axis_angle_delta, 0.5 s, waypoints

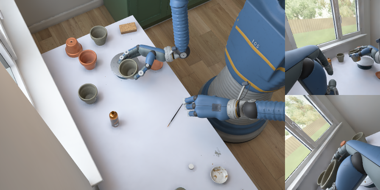R 792 -254 193, 94 22 -26, 23 -97 -1, 100, tips 25 10 198, 37 140 200, 7 132 199, -22 130 194. L 630 124 256, 9 -49 -86, -87 39 -31, 7, tips 30 -52 176, 32 -99 179, 11 -70 120, -18 -65 107. Camera 1178 590 1633, -23 -41 -89, -87 49 0

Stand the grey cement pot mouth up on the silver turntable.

right position: -2.7 -11.1 -2.0; rotation: -0.03 -1.00 0.03 17.3; gripper: 8.5; thumb: 0.2 2.3 -0.1; index: 0.0 -1.5 0.0; middle: 0.0 -0.7 -0.1; ring: 0.0 0.0 0.0
left position: -1.6 -6.0 -9.7; rotation: 0.67 -0.08 -0.74 25.0; thumb: 0.0 0.1 0.0; index: -0.1 0.1 0.0; middle: 0.0 0.0 0.0; ring: 0.0 0.0 0.0
